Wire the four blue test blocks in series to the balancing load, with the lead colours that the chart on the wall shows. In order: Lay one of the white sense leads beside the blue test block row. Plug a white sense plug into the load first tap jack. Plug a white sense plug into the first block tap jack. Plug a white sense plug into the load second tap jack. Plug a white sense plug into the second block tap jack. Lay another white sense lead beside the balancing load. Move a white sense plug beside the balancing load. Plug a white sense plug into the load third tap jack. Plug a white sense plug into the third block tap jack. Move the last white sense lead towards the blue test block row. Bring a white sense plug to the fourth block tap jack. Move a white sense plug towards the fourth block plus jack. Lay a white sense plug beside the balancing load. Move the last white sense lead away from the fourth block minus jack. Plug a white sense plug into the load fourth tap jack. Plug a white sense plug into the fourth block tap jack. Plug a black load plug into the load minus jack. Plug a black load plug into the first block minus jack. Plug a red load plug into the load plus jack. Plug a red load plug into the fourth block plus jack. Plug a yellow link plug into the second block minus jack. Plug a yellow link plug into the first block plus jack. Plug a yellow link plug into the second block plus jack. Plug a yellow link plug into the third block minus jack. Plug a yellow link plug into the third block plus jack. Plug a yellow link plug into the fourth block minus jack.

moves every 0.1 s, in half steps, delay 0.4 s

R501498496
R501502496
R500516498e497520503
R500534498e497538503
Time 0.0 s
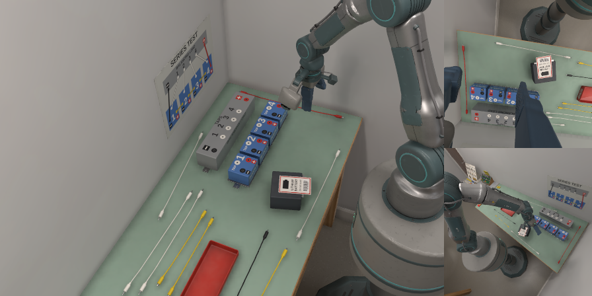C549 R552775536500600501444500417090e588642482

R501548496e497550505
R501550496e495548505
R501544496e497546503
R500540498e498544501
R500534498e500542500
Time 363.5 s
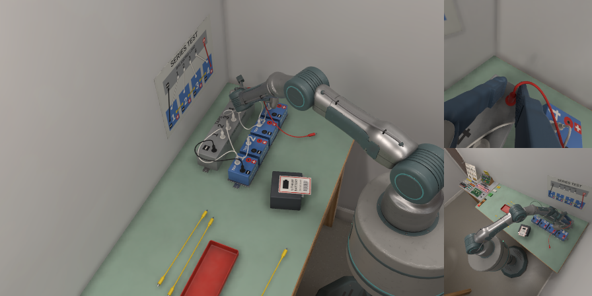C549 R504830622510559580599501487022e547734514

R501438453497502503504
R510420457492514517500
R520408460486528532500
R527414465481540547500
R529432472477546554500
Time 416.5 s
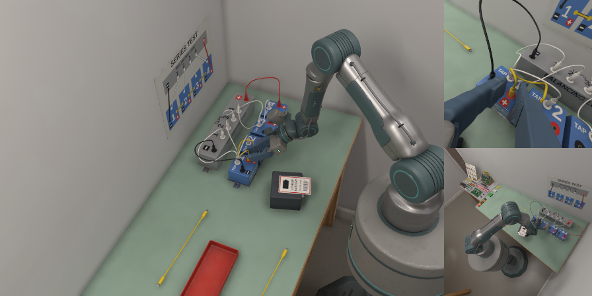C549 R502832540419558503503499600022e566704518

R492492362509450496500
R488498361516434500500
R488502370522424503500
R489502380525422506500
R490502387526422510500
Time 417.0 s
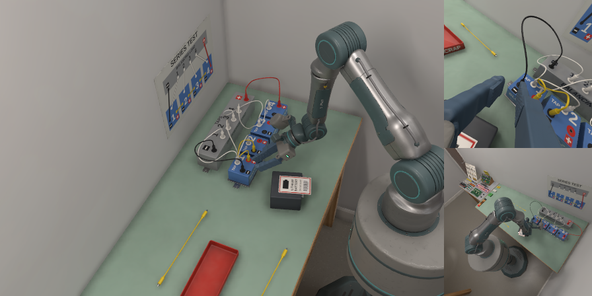C549 R506826520421561491487498599026e567695512

R489504390525422514500
R488506396523422516500
R489506401523424516500
R490506405523424518500
R493506408522424520500
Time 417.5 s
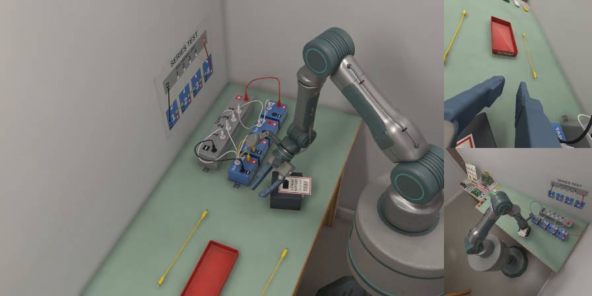C549 R503827489436564457431477568026e558693504

R493506410520424521500
R492506412520424521500
R493508416517426523500
R493508418517426523500
R494508421515426524500
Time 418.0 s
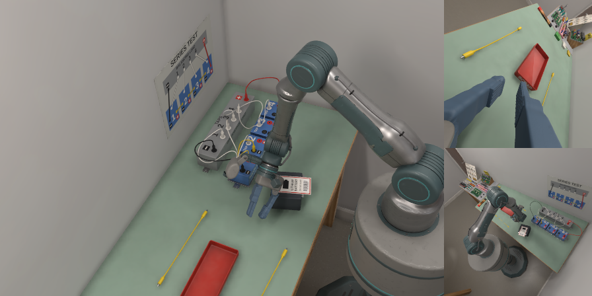C549 R500829464464568436410456503026e546695492

R492506420515424524500
R494508422513424524500
R494508422513424524500
R495510425511426523500
R495510427509426523500
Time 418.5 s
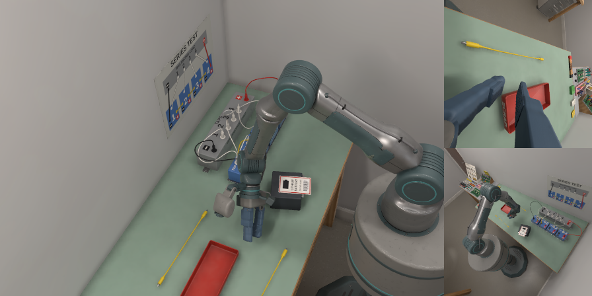C549 R497832442496575434440445442026e535696474

R494510429509424523500
R493510426507424522500
R492512422507424522500
R491516418507424522500
R490522405506426520500
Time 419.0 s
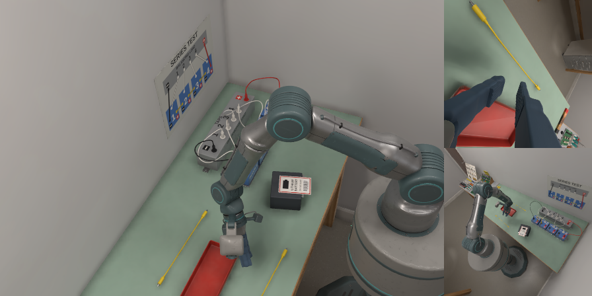C549 R495835423521583449504447415026e528698452

R490528397504432517500
R493532402503448513500
R500534416500468508500
R506534442499486504500
R507532463
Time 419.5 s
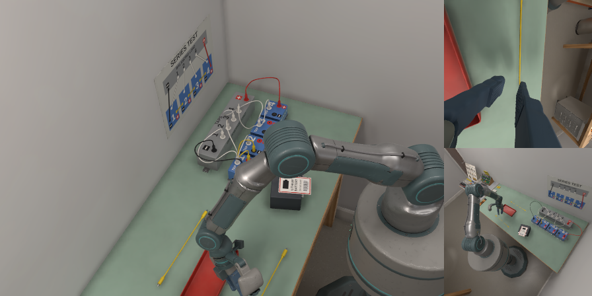C549 R492840400532591473566459437026e525702428

R506520483498500501500
hold
hold
hold
hold
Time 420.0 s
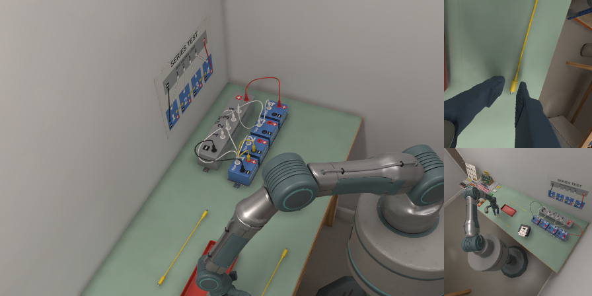C549 R492849383532593481580463453026e525712412

hold
hold
R503496503
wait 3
R508510502500498500492
R514522501502496500500
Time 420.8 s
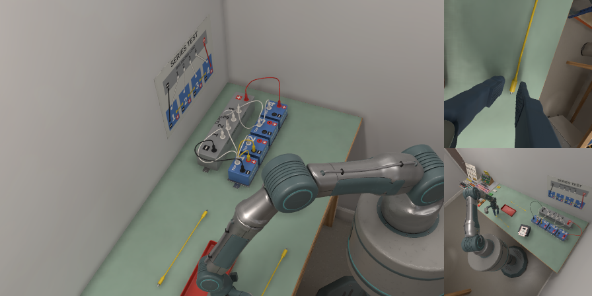C549 R492850383532593480580463453026e525713411

R515526499
R511522498500498500493
R509524498
R509524498
R505514497
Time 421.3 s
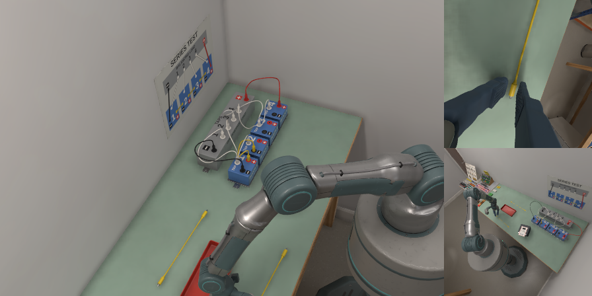C549 R493853383532593482581463454018e524714411

R507512497500500500496
hold
hold
hold
R507510497500500500497
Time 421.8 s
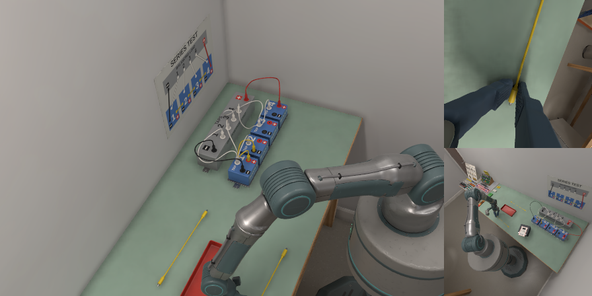C549 R494857383531593482581464455009e523717410

R504496499
R502472500
R495436505499502504500
R489402512498506508500
R488388518496510507500
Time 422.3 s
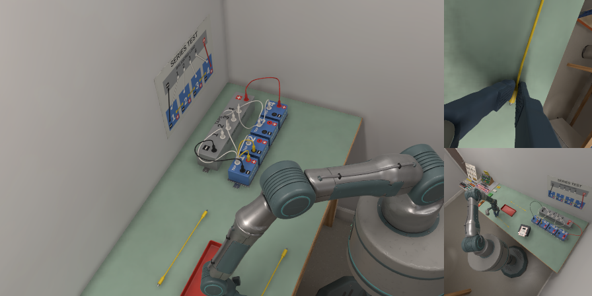C549 R494857383532593482581463455008e523718410

R489384522497516505500
R490382526495522505500
R491382531495528503500
R493384537496534501500
R496386542494540499500
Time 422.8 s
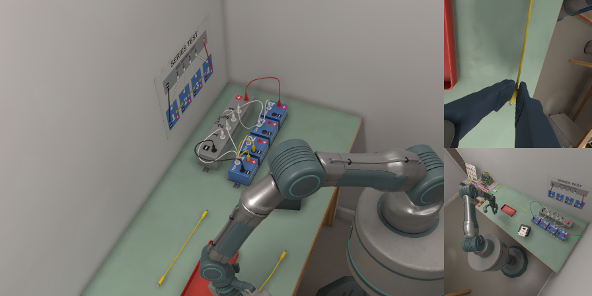C549 R492837385527594478580466451007e528703414

R501388549492546498500
R503392558491550496500
R506398563489554493500
R508402570488556491500
R513408577486558490500
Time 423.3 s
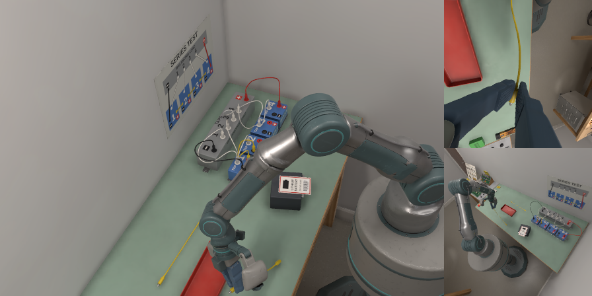C549 R489808395516593467563465431007e541680425

R515414584486560490500
R520424589484560488500
R525430592484562488500
R528438597482562488500
R532446598480562487500
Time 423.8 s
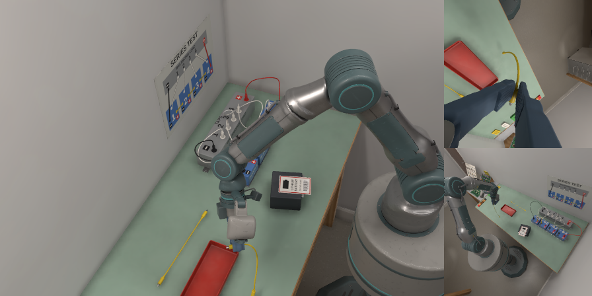C549 R491783413501588452520453414007e559664440

R534454601481562485500
R536460601479564485500
R538464601479564487500
R538470601478562489500
R538474601476560488500
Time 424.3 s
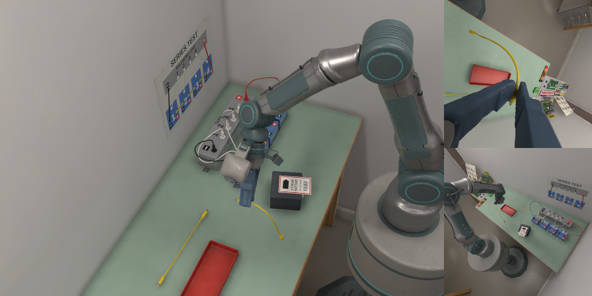C549 R498767438481580443467440427007e577654451

R540480602474562488500
R540482602474562490500
R541484602473560492500
R543486603471560493500
R545492605469560493500
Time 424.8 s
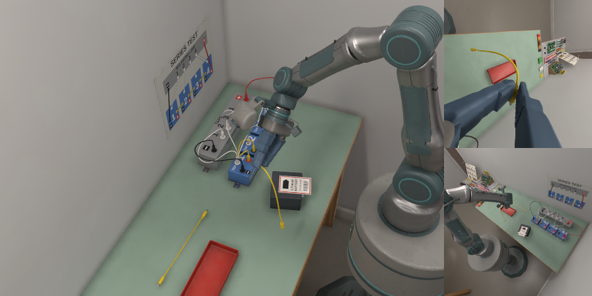C549 R507758464457571444430435472007e591651457

R547494606468558495500
R549496606466558496500
R551500607466558498500
R555504606463558499500
R557506606463556501500
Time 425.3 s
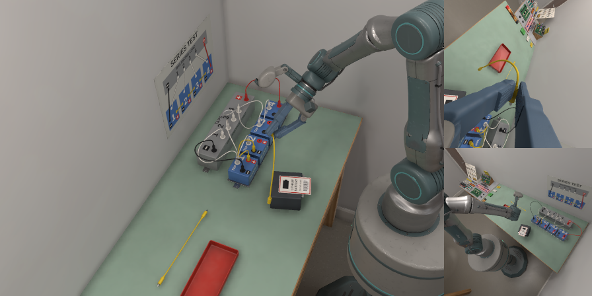C549 R518755492433560457426440530007e599650463

R559510605462554503500
R561514605464552506500
R564518602463550508500
R567522598467546509500
R570526597471544510500
